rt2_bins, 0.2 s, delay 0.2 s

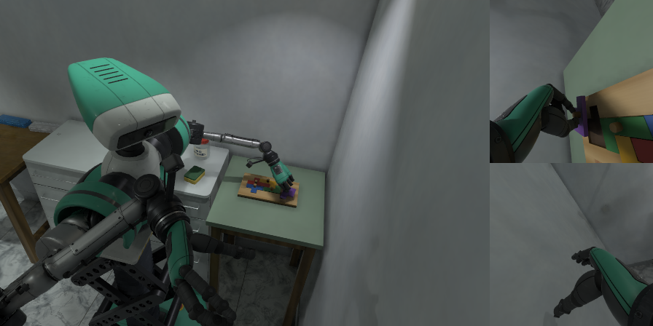R 406 -414 651, 97 -11 -23, -9 -99 8, 96, tips 15 -12 123, 21 106 124, 4 106 125, -13 107 122, -28 104 102. L 494 498 72, 50 24 -84, -42 91 1, 1, tips 15 -35 124, 16 -59 125, 6 -44 71, -10 -40 62, -21 -39 56. Base. Camera 431 -705 1097, -9 79 -61, 98 18 8

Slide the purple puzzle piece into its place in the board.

0 128 128 128 128 128 128 0 128 128 128 128 128 128 128 128 128 128 128 128 128 128 128 125 133 126 129 127 136 255 128 128 128 128 129 128 128 128 127 128 128 127 127 128 127 128 128 128
